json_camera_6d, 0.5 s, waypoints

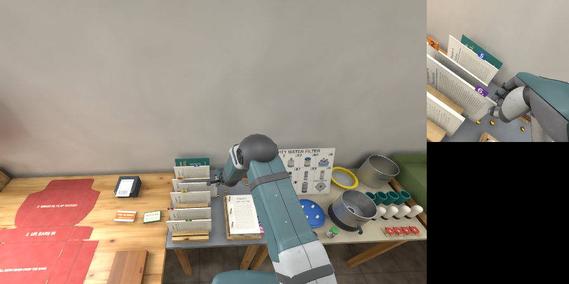R 20 222 1025, -16 71 68, -4 -70 72, 12, tips 15 33 124, 21 61 126, 4 59 125. Base. Camera 1028, 0 -72 -70
{"arm": {"position": [0.020, 0.222, 1.025], "rotation": [-0.986, -0.091, -0.139, -0.037, -0.697, 0.717], "gripper": 0.012, "thumb": [0.015, 0.033, 0.124], "index": [0.021, 0.061, 0.126], "middle": [0.004, 0.059, 0.125]}, "base": [0.000, 0.000, 0.000]}

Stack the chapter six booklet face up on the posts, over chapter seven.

{"arm": {"position": [0.005, 0.232, 1.035], "rotation": [-0.986, -0.091, -0.141, -0.038, -0.696, 0.717], "gripper": 0.012, "thumb": [0.015, 0.033, 0.124], "index": [0.021, 0.061, 0.125], "middle": [0.004, 0.060, 0.125]}, "base": [0.000, 0.000, 0.001]}
